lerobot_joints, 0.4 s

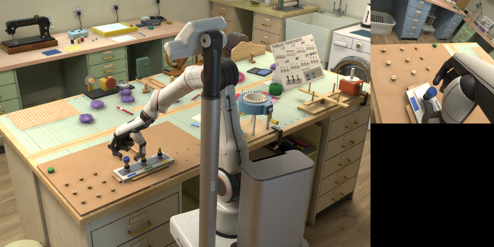R joints -11 9 118 38 43 -86, 537 224 97, -9 7 -99, 61 79 0, 29, tips 22 29 160, 24 99 157, 9 62 105, -14 57 94, -31 55 85. Torso joints 516. Base. Camera -973 645 1042, 81 -37 -45, -41 -91 0
{"j1.pos": -11.4, "j2.pos": 8.5, "j3.pos": 118.5, "j4.pos": 38.2, "j5.pos": 43.4, "j6.pos": -86.1, "grip.pos": 22, "thumb_x.pos": 21.9, "thumb_y.pos": 29.5, "thumb_z.pos": 160.4, "index_x.pos": 23.6, "index_y.pos": 98.6, "index_z.pos": 156.9, "middle_x.pos": 8.8, "middle_y.pos": 61.6, "middle_z.pos": 105.3, "ring_x.pos": -14.0, "ring_y.pos": 57.3, "ring_z.pos": 93.7, "little_x.pos": -30.6, "little_y.pos": 55.1, "little_z.pos": 84.9, "t1.pos": 515.6, "forward.pos": 0.0, "left.pos": 0.0, "turn_left.pos": 0.0}

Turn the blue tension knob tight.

{"j1.pos": -9.9, "j2.pos": 15.3, "j3.pos": 111.1, "j4.pos": 33.6, "j5.pos": 56.3, "j6.pos": -102.1, "grip.pos": 15, "thumb_x.pos": 23.7, "thumb_y.pos": 35.2, "thumb_z.pos": 154.5, "index_x.pos": 24.9, "index_y.pos": 90.7, "index_z.pos": 156.3, "middle_x.pos": 8.8, "middle_y.pos": 61.6, "middle_z.pos": 105.4, "ring_x.pos": -14.0, "ring_y.pos": 57.4, "ring_z.pos": 93.9, "little_x.pos": -30.3, "little_y.pos": 55.1, "little_z.pos": 84.9, "t1.pos": 515.6, "forward.pos": -0.1, "left.pos": 0.0, "turn_left.pos": 0.0}
